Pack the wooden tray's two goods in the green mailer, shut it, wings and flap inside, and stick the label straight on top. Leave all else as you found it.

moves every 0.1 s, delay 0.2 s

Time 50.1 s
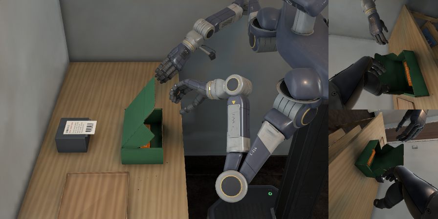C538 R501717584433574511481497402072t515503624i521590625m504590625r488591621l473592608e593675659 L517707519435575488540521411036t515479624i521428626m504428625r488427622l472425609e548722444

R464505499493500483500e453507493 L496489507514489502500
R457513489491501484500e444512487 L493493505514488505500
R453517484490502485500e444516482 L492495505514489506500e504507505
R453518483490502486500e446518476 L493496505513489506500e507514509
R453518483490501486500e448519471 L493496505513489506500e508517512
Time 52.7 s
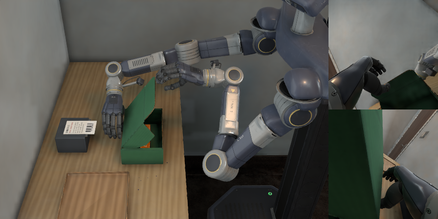C538 R460751532507593464495464407072t515503624i521590625m504590625r488591621l473592608e527700593 L502695533417556498556583501036t515479624i521428626m504428625r488428622l472425609e549735471

R504499501e500498504 L488514500500501505500t500496500i500506500m500505500r500505500l500505500
L489514500500501503500t500496500i500506500m500505500r500505500l500505500
L491514500t500496500i500506500m500505500r500505500l500505500
L493512499500500501500t500496500i500506500m500505500r500505500l501505500
L497506500t500496500i500506500m500505500r500505500l501505500
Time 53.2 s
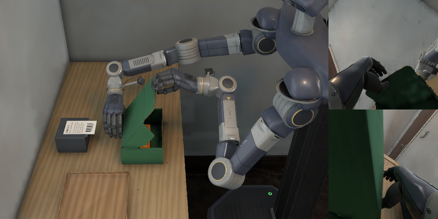C538 R461751532507593464495464407072t515503624i521590625m504590625r488591621l473592608e527700595 L495703533413549498549587501018t515471624i521439626m504437625r488437622l472434609e555738464

L500501500t500496500i500506500m500505500r500505500l500505500
L501499500t500495500i500507500m500506500r500505500l500505500
Lt500495500i500503499m500506500r500505500l500505500
Lt500495500i500501499m500506500r500505500l500499500
Lt500499499i499505498m500501499r500507500l500501500
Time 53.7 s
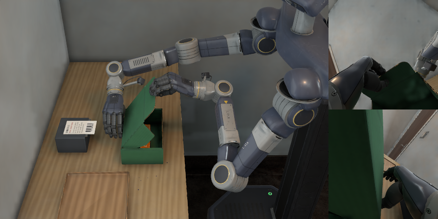C538 R461751532507593464495464407072t515503624i521590625m504590625r488591621l473592608e527700595 L494704533413549498549587501004t515465625i522446627m504446626r488445622l472442609e556738463

Lt501491497i499508498m500501499r500507500
Lt502484494i499510496m500501498l500501500
Lt502480493i499509497m501503499r500503498l500501500
Lr501505497l500501500
Lm500502499
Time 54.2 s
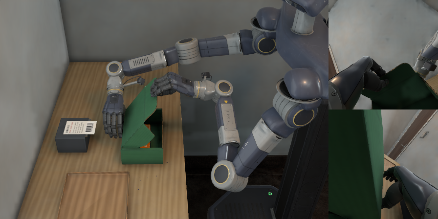C538 R461751532508593464495464407072t515503624i521590625m504590625r488591621l473592608e527700595 L494704533413549498549587501000t515465624i521450625m504449624r487450623l472443609e556738463

Ll500501500
Lr501505498
hold
Rt500500501 L501500499501500502500
L503502499500500506500l501501500
R502499500 L505503500500499510500
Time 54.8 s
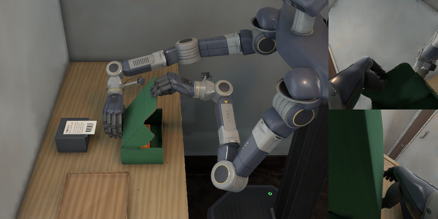C538 R461751532507593464495464407072t515503625i521590625m504590625r488591621l473592608e527700595 L494704532412548498548588501000t515464624i520450626m504449624r487450623l472444609e556739463

L506505500500499513500
L506506500500500515500e508501487
L506507500500500515500e505499488
Rt501499499 L505507500500500515500
L504506500500500516500
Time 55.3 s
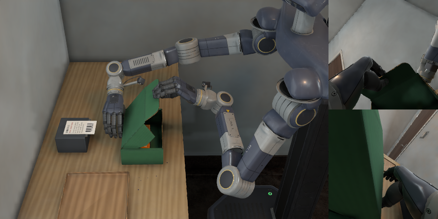C538 R461751532507593464495464407072t514504625i521590625m504590625r488591621l473592608e527700595 L497707532403524498524597501001t515464624i520449626m504449624r487450623l473444610e561740458

L502506500500500516500t502482494r502506497l500502499
L502506500500500515500
L502507500500499515500
Rt502500500 L502508499500499514500
L502510499500500512500
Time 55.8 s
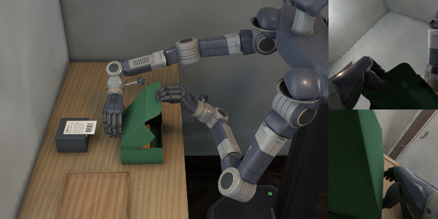C538 R461751532507593464495464407072t514503624i521590625m504590625r488591621l473592608e527700595 L498709533400499498499600500002t515465624i521448626m504449624r488449623l472443609e560739455

Rt503500500 L502514499500500510500
L503517500501499507500
L501519500501499501500
Rt504500501 L499518499500499497500
L498516499500500494500
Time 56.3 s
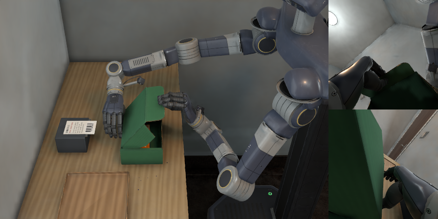C538 R461751532507593464495464407072t514503624i521590625m504590625r488591621l473592608e527700595 L500716533401485498485599500000t515462624i520449626m504448624r488449623l472445609e560739457

L496513500501500493500
L495511500501500493500
L495510499500499493500
Rt505500500
L497504500
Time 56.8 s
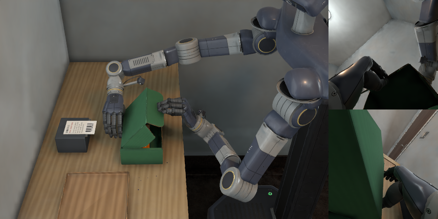C538 R461751532507593464495464407072t514503625i521590625m504590625r488591621l473592608e527700595 L499722533400495498495600500000t515463624i520449626m504448624r488450622l473446609e562741457

L497504500501500498500
hold
Ri501501500
Rt506500500 L495504499500500497500t501489496i500506498r500503498
L492508499500500494500t500497500i500501500m500501500r500501500
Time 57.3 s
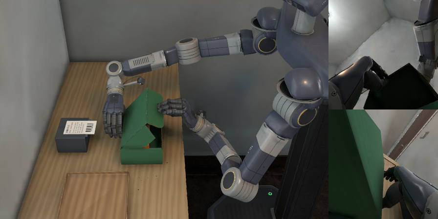C538 R461751532507593464495464407072t514503624i521590625m504590625r488591621l473592608e527700594 L499723533400495498495600500001t515463624i520448626m504447624r488450622l473446609e563741457

L490511499501500492500t500501500i500499500m500499500r500499500l500499500
Rt506500500 L491511499501500491500t500501500i500497501m500498500r500498500l500497500
L496505499500500492500t500499498i500497500m500498499r500497500l500496500
Rt506500500 L505492499500500493500t500499498i499494500m500497499r501493500l500493500
L514482499501500493500t500508498i500483498m500491499r500484499l500490500
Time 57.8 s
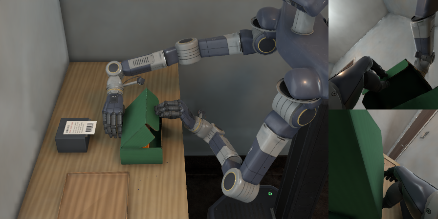C538 R461751532507593464495464407072t515503624i521590625m504590625r488591621l473592608e527700594 L497726533400504498504600500013t515471626i521444627m503442625r487446623l473443609e564741456

L518480500500500491500t501518499i500474496m500482501r500478499l498483501
L518481500500500489500t500513500i501474495r500484499l499484501
Rt501501500i499499500 L516483500500500487500t500505501i501487498m501490501l500489500
Rt500501500 L513485500500499486500t500499500i501500501r500498500
Rt499501500 L510485500501499486500i500506502r500499500e506507512
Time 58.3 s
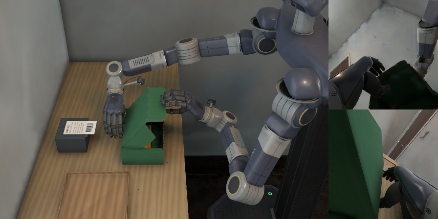C538 R461751532508593464495464407073t519503624i521591625m504590625r488591621l473592608e527700595 L505718533403523499523597500048t515484624i521417623m504425625r488424622l472423610e568743455

Rt498501500 L505483500501500486500t500499500l500499500
Rt497500500 L497480500500500484500
Rt497500500 L491479499500500483500i500501500
L489478499500500483500i500501500
L488479500500500483500
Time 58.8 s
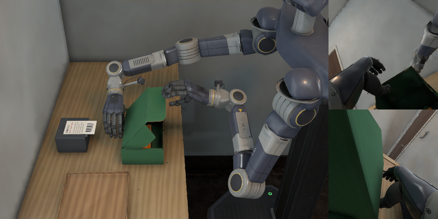C538 R461751532507593464495464407072t516503624i521590625m504590625r488591621l473592608e527700595 L505708532416554498554584501044t515483624i521423625m504424625r488423622l472421609e568746466

Rt499500500 L486483501501500483500
L483488500501500483500
L481494499500500483500
L480498499500500483500
L480499499501500484500
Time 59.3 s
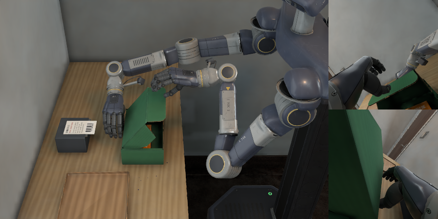C538 R461751532507593464495464407072t515503624i521590625m504590625r488591621l473592608e527700595 L497703532435576498576565501044t515483625i521424625m504424625r488423622l472421609e550736478

L483499499501500487500
L487499499500500490500
L492499500500500493500
L497499500
hold
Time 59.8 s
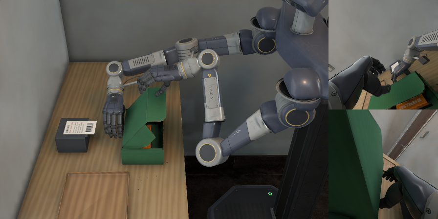C538 R461751532507593464495464407072t515503624i521590625m504590625r488591621l473592608e527700595 L489703532455589499589545502044t515483625i521424625m504424625r488423622l472421609e543728483

L501500499
L501500499
hold
hold
R503499500500501500500 L503506499500501500500
R504499500 L507516499e510512491
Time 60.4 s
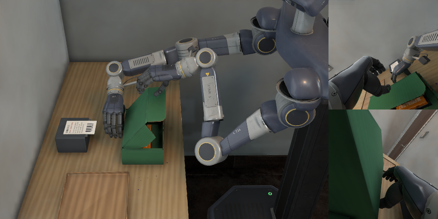C538 R461751532507593464495464407072t515503624i521590625m504590625r488591621l473592608e527700595 L489703532455589499589545502044t515483625i521424625m504424625r488423622l472421609e543728483

R504499500500501500500 L510522499500501500500e515517489
L513523499e518518491
L515523499e519518492
L515523500
L510522500t499502500
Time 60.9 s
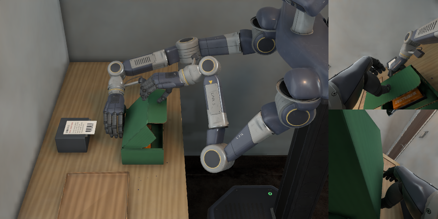C538 R461751532507593463494464407072t515503624i521590625m504590625r488591621l473592608e528700598 L494713532455589500589545501043t515482624i521424625m504424625r488423622l472421609e551736478

L503522500
L495519499
L488516499
L486514499500500501500
L489515500
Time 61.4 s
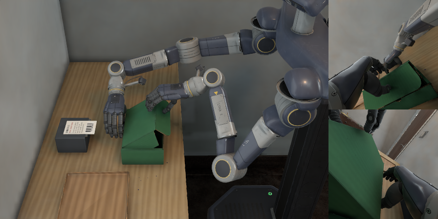C538 R461751532507593463494464407072t514503624i521590625m504590625r488591621l473592608e528700598 L495724532455589500589545501045t515484624i521424625m504424625r488423622l472421609e559742476

Ri501500500 L494516500
Rt502500500 L498518499t501495500
Rt503500500 L501518499t502494500
L502516499t502493500
L501511499t502492500
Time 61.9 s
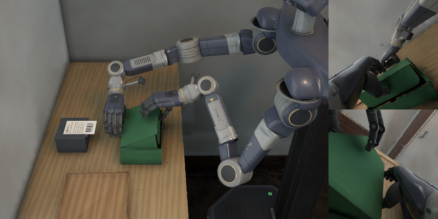C538 R461751532507593463494464407072t513504624i520590625m504590625r488591621l473592608e528700597 L492733532455589500589545500049t514487624i521424625m504424625r488423622l472421609e565746474

Rt503499501 Lt502492500
Rt504499501i502501500 Lt501495500
Lt500495500i500503500m500502500r500506500l500506500
Lt500493499i500504499
Rt502500500i501499500m500499500 L500500500500500499500t500497500i500501500m500501500r500501500l500501500
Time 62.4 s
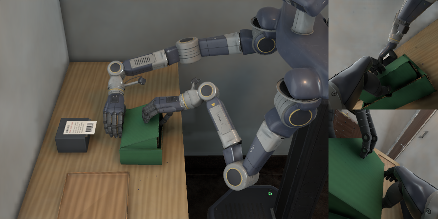C538 R461751532507593463494464407073t514503625i521590625m504590625r488591621l473592608e528700597 L493736532455589500589545500046t515485625i521424625m504423625r488423622l472421609e567747473

Rt501505500i500496500m500498500 L502500500500501497500t501500500i500498500m500499500r500495500l500495500
Rt501509500i500495500m500497500 L503500499500501496500t500502500i500496500m500497500r500494500l500493500
Rt501508500 L503500499500500496500t500502500i500496500m500497500r500494500l500494500
Rt501504500i500498500m501500500 L503500499500500496500t500503500i500496500m500496500r500494500l500495500
Rt501499500i500500501m500501500 L504501500500500495500t500508500i500491500m500490500r500489500l500491499
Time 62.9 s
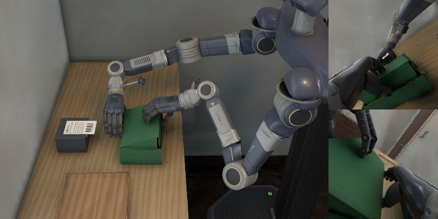C538 R461751532507593463494464407066t514508625i521588625m504588625r488591621l473592608e528700598 L494736532459591500591541500052t515488625i521422625m504421626r488422622l472420609e566746474

Rt501497500i500501500 L505502500500500495500i500491500m500490500
Rm500501500 L505503499500501496500t500504500i500492500m500491500
Rt501497500i501501500 L507507499i500495500m500495499l500498500e503502497
Rt501497500 L508513500
Rm500501500 L507516500m499501500
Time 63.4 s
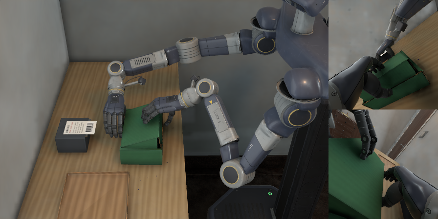C538 R461751532507593463494464407066t514508625i520588625m504589625r488591621l473592608e528701598 L496737532466594500594534499071t515495625i521410625m504409625r488411622l472410609e565746474

Ri500501500 L505516500500500501500i500502500m499502500
Rt500498500 L503515500i500503500m500504500
L502513500500500501500i500503500m500505500
L502509499i500503501
Li500503501m500506501
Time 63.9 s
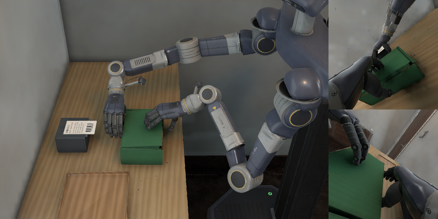C538 R461751532507593463494464407069t515505625i521589626m504590625r488591621l473592608e528701598 L498745532464593500593536499071t515495625i521409625m504407625r488411622l472409609e573749473

L501502500i500503500
Li500503500m500507501
Lt500504500i500499500m500504501r500496500l500496499
R501491504t501498500i500501500m500501500r500501500l500501500 L501495499t500512500i500488500m500494501r500489500l500492496
R499479511t501495500i500504500m500504500r500503500l500503499 L500486498t500513499i501485499m500490500r500489500
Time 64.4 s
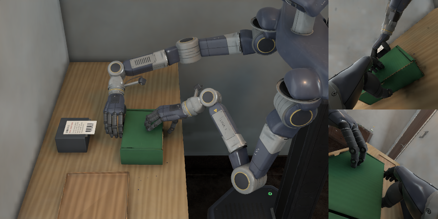C538 R461751532507593463494464407070t514505625i521589626m504590625r488591621l473592608e528701598 L498746532463593500593537499071t515495625i521411626m504408625r488410622l472409609e574750472

R498469516t500493500i500506500m500506501r500505500l500504499 L499475498t500509499i500490499m500489499r500491500l500493497
R498465518i500506500r500505500l500504499 L499470498m500494499l499494497
R499467517m500503500 L500473497l499494497
R500474513e500485507 L500479497
R500485507 L500487498
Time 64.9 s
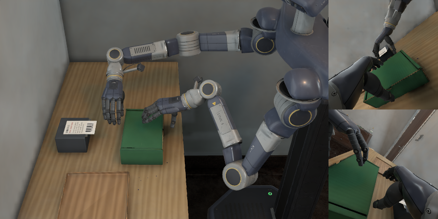C538 R460734541507593463494464407084t515498625i521597626m504596626r488597622l472597606e528694604 L498734530464593500593536499096t515509624i521397625m504397625r487397622l473401605e565746474

hold
R502499500l500499500 L501499500
hold
Rl500501500
Rl500501500 Lm500503500
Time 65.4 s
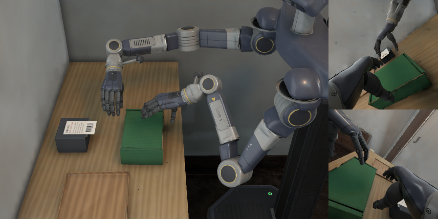C538 R460732542507593463494464407084t514498625i521597626m504596625r488597622l472596606e528692606 L497731530464593501593536499096t515509624i521397625m504397625r487397622l473400605e562744475

Lt500501500i498499500m500519497r500509501l500501501
Lt500502499i496498499m501546481r501543490l502525505
Lt500503499i495498499m502553458r502559467l506553491
Li496499499m502536455r502548450l507557463
Lr502521459l503533452
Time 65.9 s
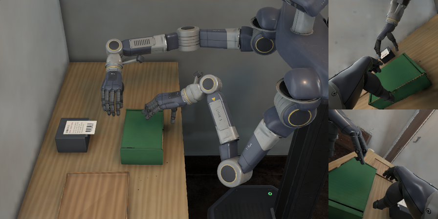C538 R460732542507593463494464407084t514498625i521597626m504596625r488597622l472597606e528692606 L497731530464593500593536499075t515510623i517398625m505443606r488440611l475428609e562744475

Lm501502488r501504479l501507467
hold
Lr500499495l500499496
Lm500500499r500499496
hold
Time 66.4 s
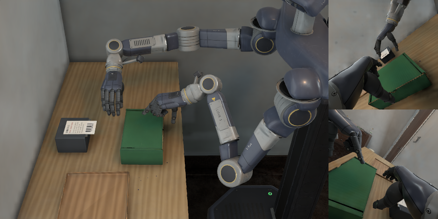C538 R460732542507593463494464407084t515498625i521597626m504596625r488597622l472597606e528692606 L497731530464593500593536499070t515512623i515398625m506456575r490460568l478461561e562744475

hold
R504495511500503501500t500502500i500498500m500497500r500497500 L500499499t500492501i500503500
R508490523500506502500t500511500i500489500m500488500r500488500l500494503 L498499499500500501500t500483501i500511500
R511486534500509502500m500488500r500488500 L490497500500499503500t500484501i500510500
R514484540500511502500t500510500i500490500m500488500r500488500l500493503e526498548 L482494500500499505500t500487500i500507499e492495496
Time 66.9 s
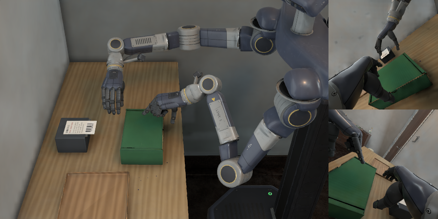C538 R461730547504593463490464407077t515501625i521593626m504592625r488593622l472596606e531692614 L497731530464593501593536499059t515504624i515403626m506456574r490460566l478461560e562744474

R517483541500513503500t500510500i500489500m500488500r500488500l500488501e531496549 L477493499500500506500i500509499
R520485539501513503500t500510500i500489500m500488500r500488500l500487501e536498545 L474493499500500507500t500493500i500510500
R522488534501513503500t500509500i500489500m500488500r500488500l500489500e538500539 L473493498500500507500t500494500i500505500
R523491527500513503500t500509500i500487500m500489500r500490500l500490500e538501533 L473493498501500507500t500498500i500501500
R520494518500511502500t500510500i500494500m500495500r500495500l500489500e531500524 L473494499501500507500t500493500i500506500m500500499r500500498l501500499
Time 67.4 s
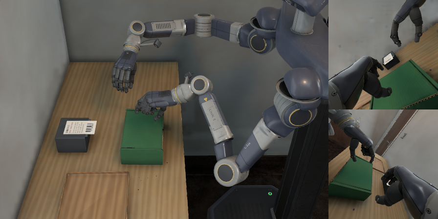C538 R470722570489593465468463413039t515518625i521573626m504571625r488571622l472577610e550691640 L482728530453588500588547500036t515488624i515418625m506456574r490460566l478461560e558742473

R515496512500508501500t500509500i500494500m500496500r500496500l500497500e522500515 L473496499500500507500t500499500i500503500m499500500r500500499
R508498506t501504499i500496499m500497499l500496500e511499507 L472499498500500507500t501492499i501509499m500500498r500500498l500500498
Rt500503500i500498500m500499500 L472501498501499508500t500502500i500498500m500500501r500500501l500500501
Rt500501500i500499500 L473504499501499508500
L474506500500500507500m500500501
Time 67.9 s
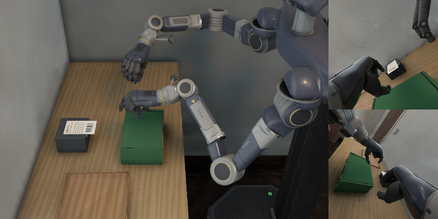C538 R475721575484593466460463416023t515527624i521565625m504565625r488566622l472568610e560691648 L465727530442581500581558501029t515484624i516423625m506456574r490460565l479461559e555739472

L475509501500500507500
L476512501500500507500
L479512501500500506500
L483509500500500505500
L491504499
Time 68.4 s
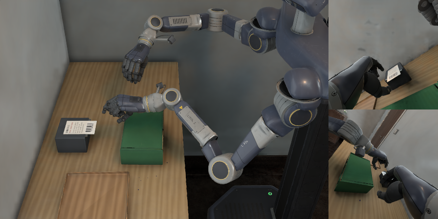C538 R475721575484593466460463416023t515528625i521565626m504565625r488566622l472568610e560691647 L452732531433574499574567500034t515487624i515420625m506456574r490460566l479461560e553738473

hold
hold
hold
L496508499501500501500t500495500i500504500
L491516499501500502500t500494500i500505500
L489519499500500502500t500494500i500505500
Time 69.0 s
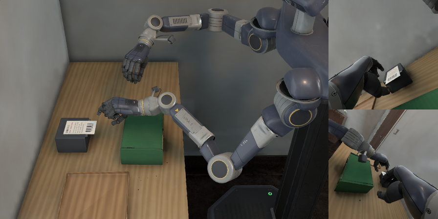C538 R475721575484593466461463416023t515528625i521565626m504565625r488566622l472568610e560691647 L448736530431573500573569501031t515484624i515422625m506456574r490460566l479461560e553738473

L489518499500499502500t500496500i500505500e496497501
L488513499t500496500i500505500
L486508499500500501500i500505500
L487504499t500496500i500505500
L487500499t500496500i500505500
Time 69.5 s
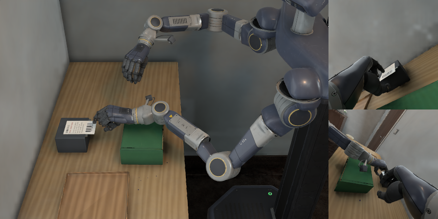C538 R475721575484593466460463416023t515528625i521565626m504565625r488566622l472568610e560691647 L441743531430571499571570501020t515478624i515429626m506456574r490460566l479461560e551737474

L488499498t500496500i500505500
L489499498t500496500i500505500
L494500499t500496500i500505500
Lt500496500i500505500
Lt500496500i500506500
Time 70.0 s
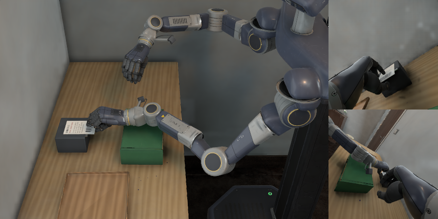C538 R475721575484593466460463416023t515528625i521565626m504565625r488566622l472568610e560691647 L435744530430571499571570501012t515473624i516436626m506456574r490460566l479461560e547733476

Lt500496500i500506500
Lt500496500i501506500
Lt500495500i501506500
Lt500495500i501506500
Lt500495500i500501500
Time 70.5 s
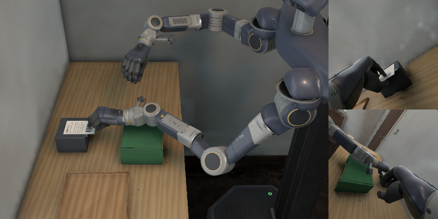C538 R475721575484593466461463416023t515528625i521565626m504565625r488566622l472568610e560691647 L435743530430571499571570501003t515468625i516444626m506456574r490460566l479461560e548734476

Lt500497499i500502499
Lt500494498i501509497r500500499l500500499
Lt501491497i502513496m500500497r500500497l500500497
hold
Lt501493498i502510497m500500497r500500497l501500497
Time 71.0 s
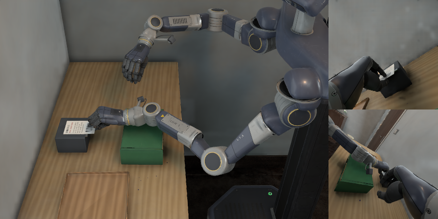C538 R475721575484593466461463416023t515528625i521565626m504565625r488566622l472568610e560691647 L436743530429571499571571501000t515465624i516445626m506456573r490460564l479460558e548733476

Lm500500497r500500497l500500498
Li502511496m500500497l500499498
Lt500493498i502513495m500500497r500499498l500499498
L501501499501500500500t500492498m500500497r500499498l500499498
R501499498 L501499499500500501500t500491497i502514495m500500497r500499498l500499498
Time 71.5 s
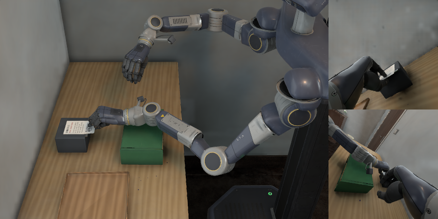C538 R475721575484593466461463416023t515528625i521565626m504565625r488566622l472568610e560691647 L435743530429571499571571501000t516464624i517446626m506456568r490460561l478460555e547733476

L501498500500500503500t500490496i502515494m500500497r500499497l500499498
R501499497 L501497500500500503500l500499498
R501499497 L501495499500500503500t501492497m500499498r500499498
R501499497 L502489499500500505500t501492498m500499498r499499498l500500499
R501499497 L504482499500500507500
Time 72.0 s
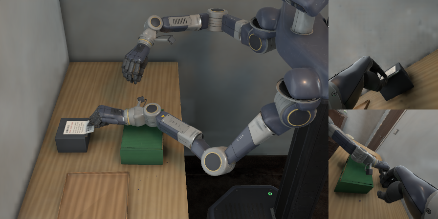C538 R475721574484593466461463416023t515528625i521565626m504565625r488566622l472568610e560691647 L435741530426567499567574501000t515461623i517449625m506456564r490458557l478458552e548734476

R501499497 L506475500500500508500
L507472499500500509500t501491497i502509496r500499499
R501500498 L511471498500500509500
R501500496 L518472498500500509500
R501500493 L531475498500501508500e514511490
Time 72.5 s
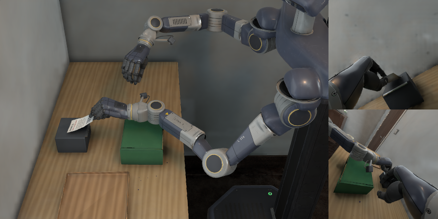C538 R475721573484593466461463416023t515528625i521565626m504565625r488566622l472568610e560691647 L438728530417555499555583501000t515461623i518451625m506455563r490457556l478458551e549735474

R501500489500501500500 L542480498501501506500e522515488
R501501483 L549486497501501505500e529519491
R500502479 L553492498502500504500e534521494
R500503477 L554499498504499504500
R500502478 L553504498505498505500
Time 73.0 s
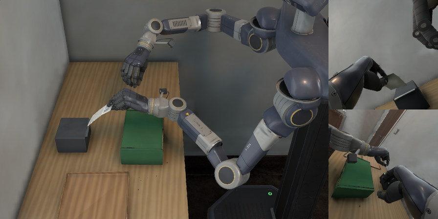C538 R475722567484593466460463416023t515528625i521565626m504565625r488566622l472568610e557691645 L460718530411546501546589502000t516461623i518450625m506455563r490457556l478458551e563744469

R500502480 L550508499506497505500
R500501483500501501500e492495495 L545511499507497504500
R500500489e495496497 L535510499506497503500
L525507500504498503500
R501500499 L513504500
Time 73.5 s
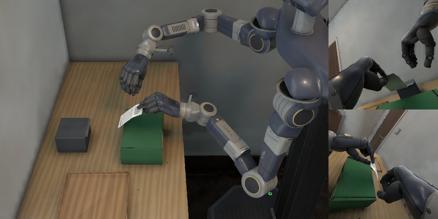C538 R474723557483593467459463417023t515528625i521565626m504565625r488566622l472568610e553689643 L486722529408538502538591515000t516461623i518450625m506455563r490457556l478458551e586753471

hold
hold
hold
hold
hold
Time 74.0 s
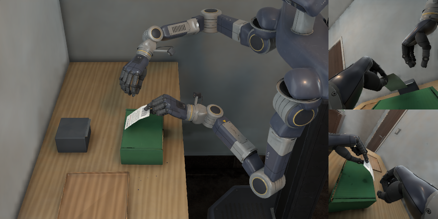C538 R474723557483593466459462417023t515528625i521565626m504565625r488566622l472568610e553690643 L488723529407537501537592515000t516461623i518450625m506455563r490457556l478458551e590754472

R500503490 L503504499t502491497l501500499
R498507480500499500500 L504508499501499500500
R497509475 L504509499
R497509475e486501487 L504509499
R498509475500500500500e486499487 L504510499
